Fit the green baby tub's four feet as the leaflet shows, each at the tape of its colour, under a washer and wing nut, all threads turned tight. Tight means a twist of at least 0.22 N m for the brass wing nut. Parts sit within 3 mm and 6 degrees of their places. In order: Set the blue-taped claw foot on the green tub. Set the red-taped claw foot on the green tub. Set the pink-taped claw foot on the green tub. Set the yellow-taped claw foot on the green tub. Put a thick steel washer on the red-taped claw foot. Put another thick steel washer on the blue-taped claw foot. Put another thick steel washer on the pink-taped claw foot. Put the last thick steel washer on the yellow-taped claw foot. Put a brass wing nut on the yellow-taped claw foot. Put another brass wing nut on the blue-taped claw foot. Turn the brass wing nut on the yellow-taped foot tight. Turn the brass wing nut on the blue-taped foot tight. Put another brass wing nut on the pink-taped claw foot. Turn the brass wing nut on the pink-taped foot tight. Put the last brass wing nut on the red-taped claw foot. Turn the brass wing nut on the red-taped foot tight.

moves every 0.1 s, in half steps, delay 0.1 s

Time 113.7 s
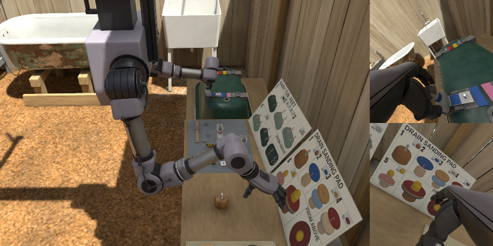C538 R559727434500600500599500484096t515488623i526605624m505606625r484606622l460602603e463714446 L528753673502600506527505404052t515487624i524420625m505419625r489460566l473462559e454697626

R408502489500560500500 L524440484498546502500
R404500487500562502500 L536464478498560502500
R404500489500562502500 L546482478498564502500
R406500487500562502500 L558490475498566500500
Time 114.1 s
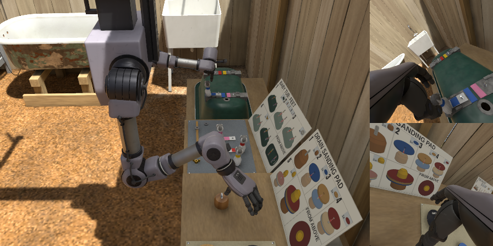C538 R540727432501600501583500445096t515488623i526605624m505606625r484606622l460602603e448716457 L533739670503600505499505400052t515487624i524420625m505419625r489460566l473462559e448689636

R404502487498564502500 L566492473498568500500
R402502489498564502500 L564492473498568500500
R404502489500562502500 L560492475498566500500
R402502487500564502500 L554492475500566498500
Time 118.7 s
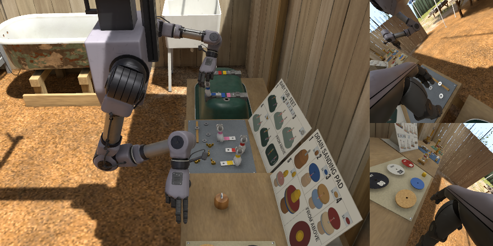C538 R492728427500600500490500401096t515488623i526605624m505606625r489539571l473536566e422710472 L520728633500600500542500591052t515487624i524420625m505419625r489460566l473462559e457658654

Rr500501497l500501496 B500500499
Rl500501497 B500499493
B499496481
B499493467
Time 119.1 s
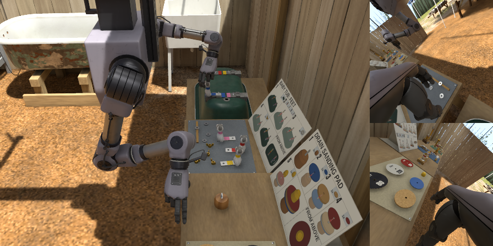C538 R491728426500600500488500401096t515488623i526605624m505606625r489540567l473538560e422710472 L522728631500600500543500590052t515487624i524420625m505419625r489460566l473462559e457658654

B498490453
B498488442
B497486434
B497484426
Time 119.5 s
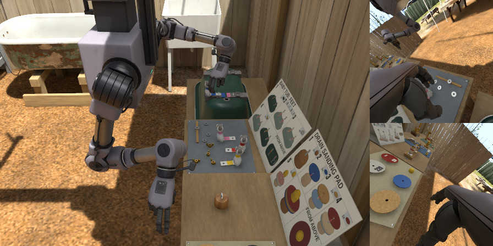C538 R477728416500600500475500403096t515488623i526605624m505606625r489540567l473538560e416710471 L536728615500600500555500583052t515487624i524420625m505419625r489460566l473462559e473659647

B497484423
B497484423
B496484423
B496485429
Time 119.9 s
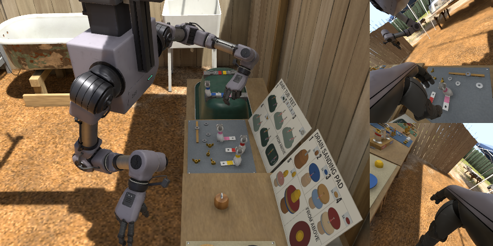C538 R452728404500600500454500411096t515488623i526605624m505606625r489540567l473538560e404710471 L554727585500600501572500569052t515487624i524420625m505419625r489460566l473462559e499659631

B497487437
B498489446
B499491457
B499494471
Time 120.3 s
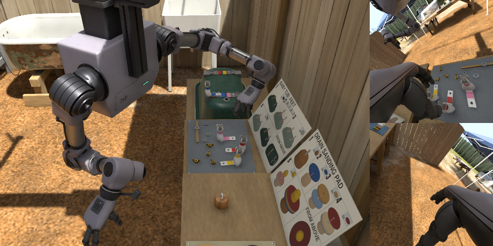C538 R430728398500600500439500421096t515488623i526605624m505606625r489540567l473538560e395710474 L562728559500600501583500555052t515487624i524420625m505419625r489460566l473462559e518659612

B499497485
hold
hold
hold
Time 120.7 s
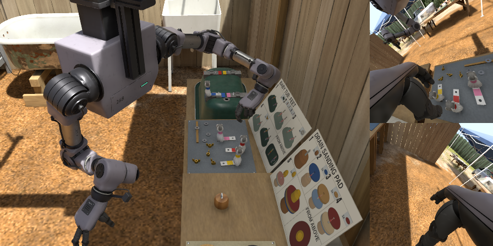C538 R425728398500600500436500423096t515488623i526605624m505606625r489540567l473538560e392710475 L563728553500600500585500552052t515487624i524420625m505419625r489460566l473462559e523659606

hold
hold
L500514500
L499528498
L497548495
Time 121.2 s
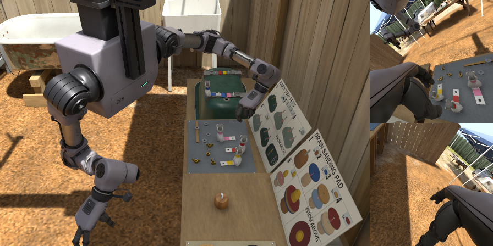C538 R425728398500600500436500423096t515488623i526605624m505606625r489540567l473538560e392710475 L564728553500600500585500552052t515487624i524420625m505419625r489460566l473462559e522660606

L499560496
L499566496
L499562496
L498546497
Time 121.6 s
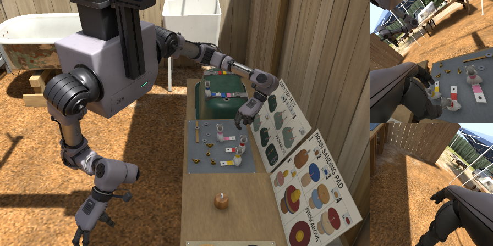C538 R425728398500600500436500423096t515488623i526605624m505606625r489540567l473538560e392710475 L563740552500600500585500552052t515487624i524420625m505419625r489460566l473462559e518674600

L499530498500502500500
L500516500
hold
hold
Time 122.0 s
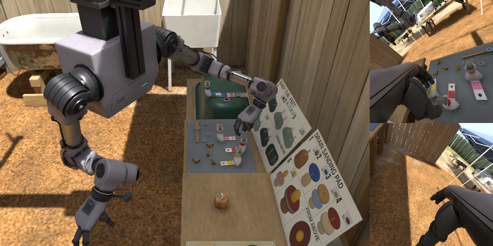C538 R425728398500600500436500423096t515488623i526605624m505606625r489540567l473538560e392710475 L563747552499600500586501551052t515487624i524420625m505419625r489460566l473462559e516682596

hold
hold
L500514500
L500530500
L499546498
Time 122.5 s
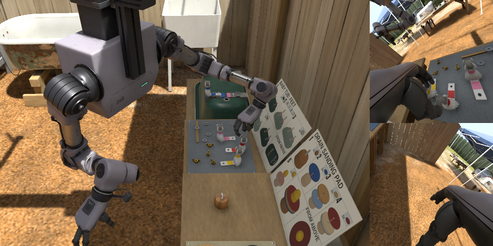C538 R425728398500600500436500423096t515488623i526605624m505606625r489540567l473538560e392710475 L563748552500600500586500551052t515487624i524420625m505419625r489460566l473462559e516683595

L500554500
L500556500501502497500
L500554500
L500546500502500499500
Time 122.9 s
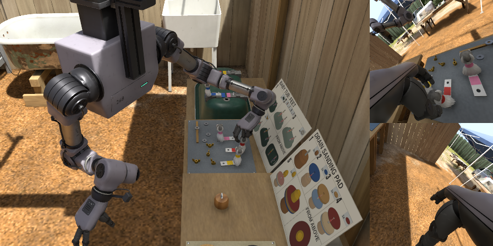C538 R425728398500600500436500423096t515488623i526605624m505606625r489540567l473538560e392710475 L563759552500600500586500551052t515487624i524420625m505419625r489460566l473462559e514690588

L500534500
hold
L500506500
hold
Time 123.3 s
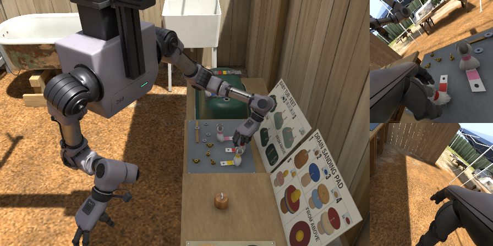C538 R425728398500600500436500423096t515488623i526605624m505606625r489540567l473538560e392710475 L563766552500600500586500551052t515487624i524420625m505419625r489460566l473462559e513694583

L500500500
hold
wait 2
L498500501
hold
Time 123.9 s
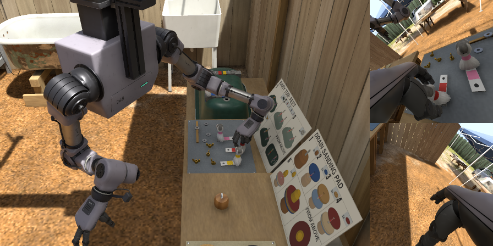C538 R425728398500600500436500423096t515488623i526605624m505606625r489540567l473538560e392710475 L563766552500600500586500551052t515487624i524420625m505419625r489460566l473462559e513695583

hold
hold
Lt500498500i500502500m500502500
Lt500495500i500505500m500505500
Lt500495500m500505500
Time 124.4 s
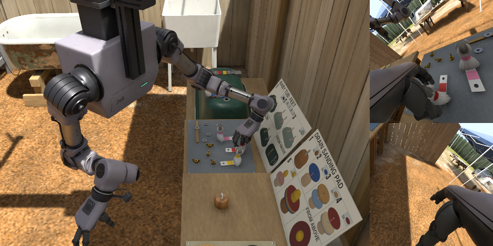C538 R425728398500600500436500423096t515488623i526605624m505606625r489540567l473538560e392710475 L563766552500600500586500551051t515486624i523421625m505420625r489460566l473462559e513694584

Lt500495500i500505500m500505500
Lt500496500i500505500m500505500
Lt500496500i500505500m500505500
Lt500496500i500505500m500505500
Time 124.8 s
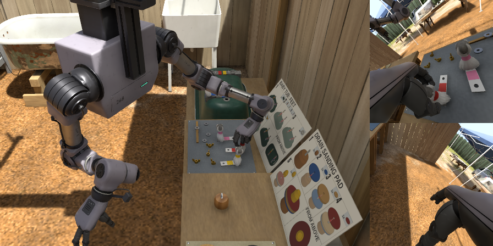C538 R425728398500600500436500423096t515488623i526605624m505606625r489540567l473538560e392710475 L563766552500600500586500551039t515480624i523427625m505427625r489460566l473462559e513694584

Lt500496500i500505500m500505500
Lt500496500i500505500m500505500
Lt500496500i500505500m500505500
Lt500496500i500505500m500505500
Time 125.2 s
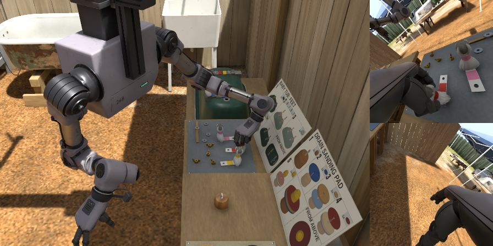C538 R425728398500600500436500423096t515488623i526605624m505606625r489540567l473538560e392710475 L563766552500600500586500551028t515476624i522433625m505433625r489460566l473462559e513694584

Lt500496500i500505500m500505500
Lt500496500i500505500m500505500
Lt500496500i500505500m500505500
Lt500496500i500505500m500506500
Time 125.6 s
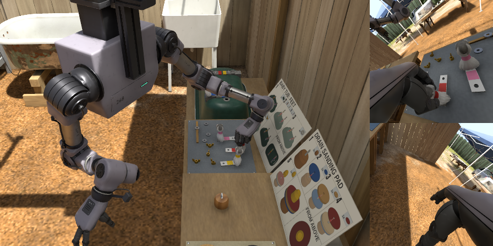C538 R425728398500600500436500423096t515488623i526605624m505606625r489540567l473538560e392710475 L563766552500600500586500551018t515472624i522439625m505439626r489460566l473462559e513694584

Lt500499500i500501500m500501500
Lt501485495i499507497m500507496r500500499l500500499
Lt503471488i499514494m500513492r500500497l500500497
Lt505462482i498519492m500518490
Lt504464483r500500497
Lt504467485r500500497l500500498
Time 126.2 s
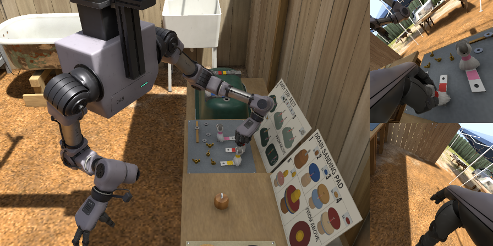C538 R425728398500600500436500423096t515488623i526605624m505606625r489540567l473538560e392710475 L563766552500600500586500551013t515468624i521442625m505440625r489460563l473462557e513694583

Lt503475490i499513495m500515493l500500498
Lr500500497l500500498
L500496500r500499497l500499498
L500482500l500499498
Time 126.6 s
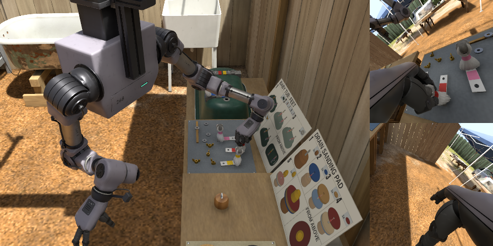C538 R425728398500600500436500423096t515488623i526605624m505606625r489540567l473538560e392710475 L563766552500600500586500551013t515468624i521441625m505440626r489460560l473462554e513694583

L500464500t503473489i499514494m500516492r500499497l500499498
L501436502t504469487i499517493m500517491r500499498l500499498
L503410501t505466484i498518492m500519490r500499498
L504392499t505465483i498519492m500520489r500499499l500499499
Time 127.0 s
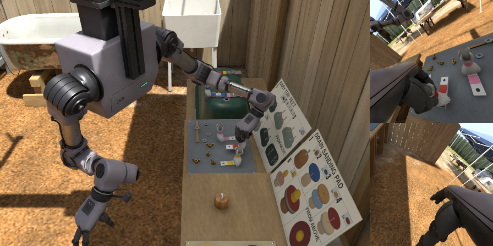C538 R425728398500600500436500423096t515488623i526605624m505606625r489540567l473538560e392710475 L562757552501600501586499551012t514468624i521441625m505440626r488458557l473461552e513691589

L504388495498494501500l500499499
L500408476498474501500
L497432451499452503500
L496460435498438501500
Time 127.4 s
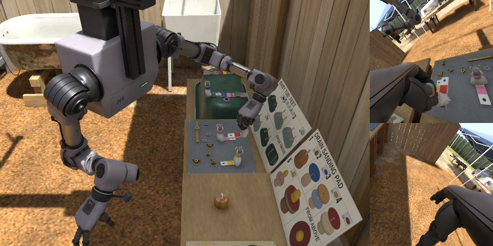C538 R425728398500600500436500423096t515488623i526605624m505606625r489540567l473538560e392710475 L563737549501600501579499561012t514467623i521441625m505440626r488457556l472460551e518672602

L500478430498432501500
L500488430498430501500
L500490430497432499500
L500488430497432499500
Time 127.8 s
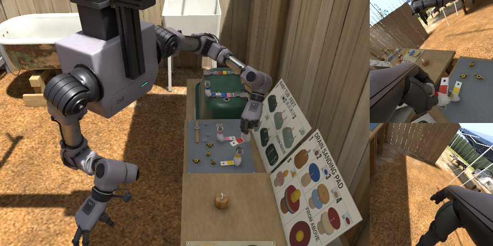C538 R425728398500600500436500423096t515488623i526605624m505606625r489540567l473538560e392710475 L562733535499600501543499590012t514467623i521441625m505440626r488457556l472460551e519663607

L500488427497430499500
L501488424497428499500
L499488425498430497500
L501488424498430497500
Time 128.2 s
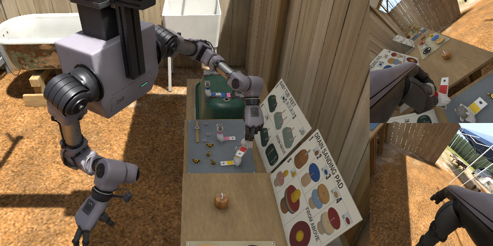C538 R425728398500600500436500423096t515488623i526605624m505606625r489540567l473538560e392710475 L561731520499600501495499600012t514467623i521441625m505440626r488457556l472460551e513670607

L501486424498428497500
L502486428499432498500
L501486431499434498500
L502488433500434500500
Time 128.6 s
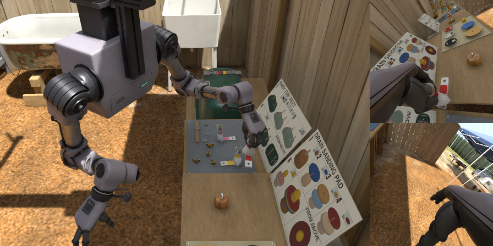C538 R425728398500600500436500423096t515488623i526605624m505606625r489540567l473538560e392710475 L561729506500600500448500586012t514467623i521441625m505440626r488457556l472460551e495702584

L498488438502442499500t506467484i498520491m500521488
L499490452502454499500
L499492467502470499500
L500494483502484499500
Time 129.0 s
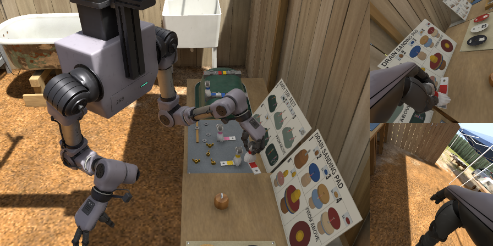C538 R425728398500600500436500423096t515488623i526605624m505606625r489540567l473538560e392710475 L561728494500600500420500561012t515467623i521441625m505440626r488457556l472460551e479716544

hold
L502496499500498500500
L502496499
hold
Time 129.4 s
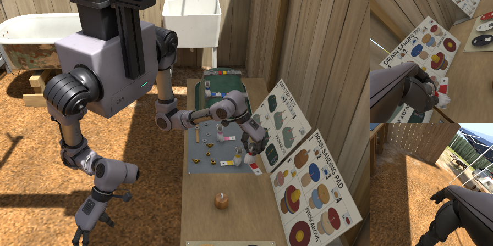C538 R425728398500600500436500423096t515488623i526605624m505606625r489540567l473538560e392710475 L561728493500600500418500557012t515467623i521441625m505440626r488457556l472460551e476716536

B500503504
B501508511
B501515520
B501522529
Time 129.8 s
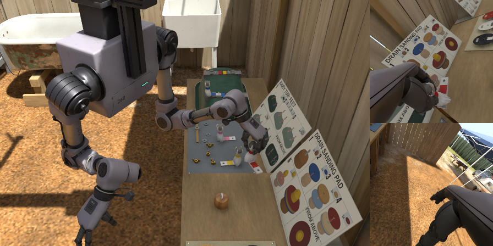C538 R428728399500600500437500422096t515488623i526605624m505606625r489540567l473538560e393710475 L562728497500600500417500555012t515467623i521441625m505440626r488457556l472460551e476716537

B501528537
B501534546
B501539553
B501545560
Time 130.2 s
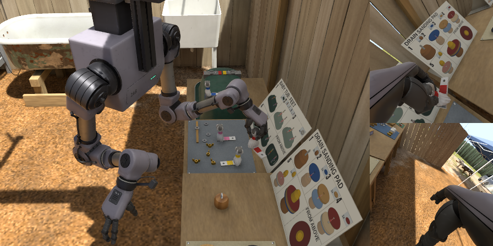C538 R447728409500600500447500415096t515488623i526605624m505606625r489540567l473538560e403710480 L569728521500600500411500545012t515467623i521441625m505440626r488457556l472460551e479716550

L502496504 B501549566
B501553572
B501556576
B501560580
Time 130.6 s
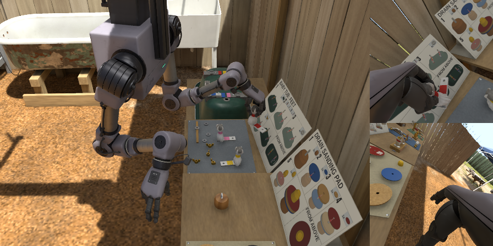C538 R477728430500600500464500407096t515488623i526605624m505606625r489540567l473538560e419710491 L574728564500600500404500527012t515467623i521441625m505440626r488457556l472460551e480716574

B500561581
B500563585
B500564587
B500563585
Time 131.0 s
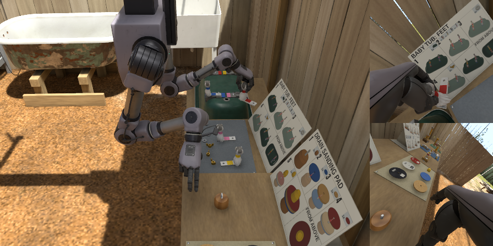C538 R507728465500600500488500401096t515488623i526605624m505606625r489540567l473538560e436710509 L569728618500600500400500503012t515467623i521441625m505440626r488457556l472460551e476716605

B500562583
B500562584
B500560581
Lt504467485 B500557577
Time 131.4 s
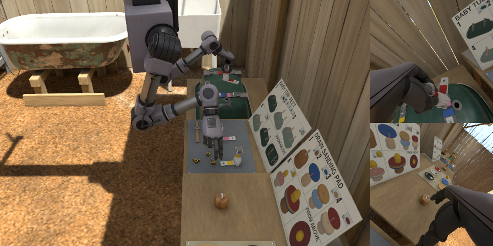C538 R527728506500600500512500401096t515488623i526605624m505606625r489540567l473538560e448710531 L551728670500600500402500479012t515467623i521441625m505440626r488457556l472460551e463716634

B501554573
B501550568
B501546562
B501541556
